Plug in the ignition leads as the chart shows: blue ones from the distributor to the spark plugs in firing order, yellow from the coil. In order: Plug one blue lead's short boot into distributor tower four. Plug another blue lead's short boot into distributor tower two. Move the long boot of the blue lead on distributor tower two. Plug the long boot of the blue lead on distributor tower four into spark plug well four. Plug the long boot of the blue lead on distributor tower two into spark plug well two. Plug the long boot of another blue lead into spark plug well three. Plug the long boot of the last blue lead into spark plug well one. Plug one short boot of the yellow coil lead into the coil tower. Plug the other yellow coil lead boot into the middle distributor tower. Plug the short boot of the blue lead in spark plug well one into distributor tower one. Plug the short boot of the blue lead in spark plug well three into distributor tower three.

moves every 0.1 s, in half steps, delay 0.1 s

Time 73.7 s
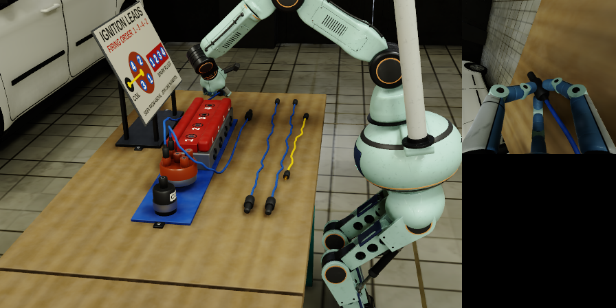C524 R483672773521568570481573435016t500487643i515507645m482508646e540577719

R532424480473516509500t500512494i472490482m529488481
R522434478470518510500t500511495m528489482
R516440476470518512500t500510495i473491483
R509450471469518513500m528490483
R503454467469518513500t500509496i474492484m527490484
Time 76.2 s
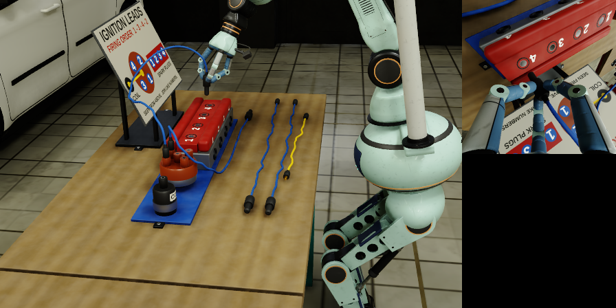C524 R475645719455585472427447457018t500486644i515508646m482509646e576549716

Rt500502499m526493485
Rt500501500i475496486m526494486
Ri476496487
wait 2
R503508499503500499500i477496487m525495486
R505516498504500495500m525495487
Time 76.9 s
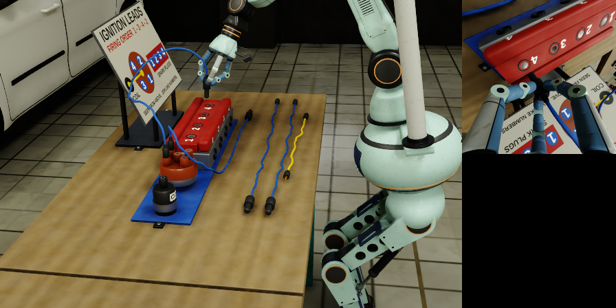C524 R475647719455585472427447457018t500486644i515508646m482509646e576549717

R505518498504500495500i477496488m524495487
R503516499503500497500
hold
hold
R500500500
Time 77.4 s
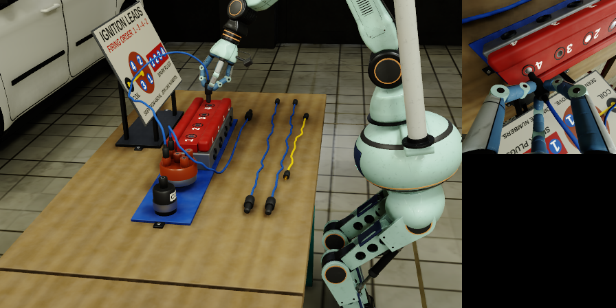C524 R476651719458587475425451455018t500486644i515508646m482509646e574549716

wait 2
R500508500501500498500i478496488
R501514498504500495500t500501500
R501514498
R500510500
R499510502
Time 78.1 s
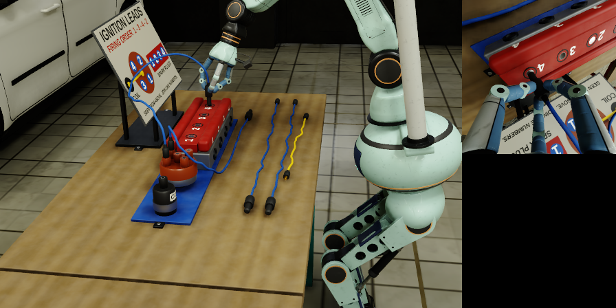C524 R476653719460588477424453454018t500486644i515508646m482509646e573550717

R500512500m523495488
R500508500i478496489
hold
hold
R500500500t500508495i483491490m517491491
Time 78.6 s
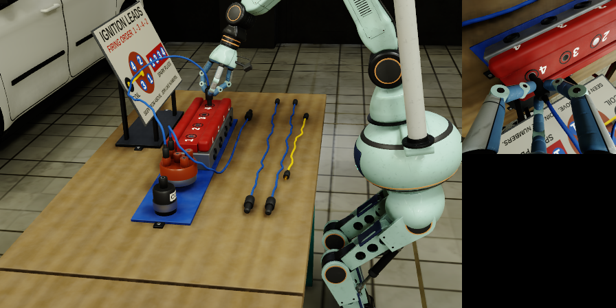C524 R476655719460588476424453454018t500486645i515508646m482509646e572551717

R500506500
R500510500
R500512500t500510495i480490488m521490489
R500516500t500513493i476488485m525488485
R500518500t500514492i474487483m527487483
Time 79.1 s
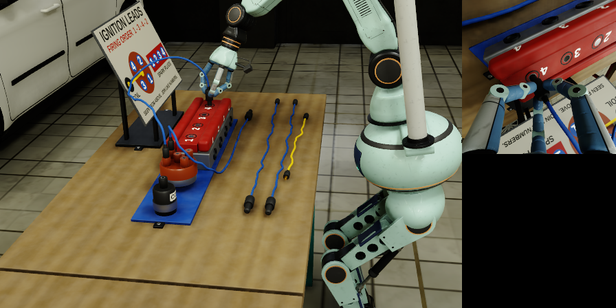C524 R476657719459588476425453454017t500487643i515507645m482508646e571551717

R500518500
R500518500
R500520500m527486483
R500524500t500514492i474486482m527485482
R498526499i473485481m528485481
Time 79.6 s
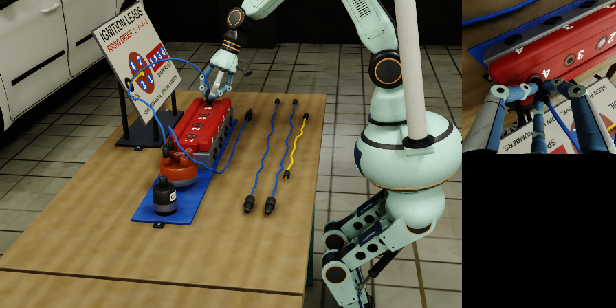C524 R476659719459588476425453454016t500489642i515508645m482509645e570552717

R498524499t500514492
R500520500m529485481
R500512500t500515492i472485480m529484481
R498508499t500515491i471485479m529484480
R498504499
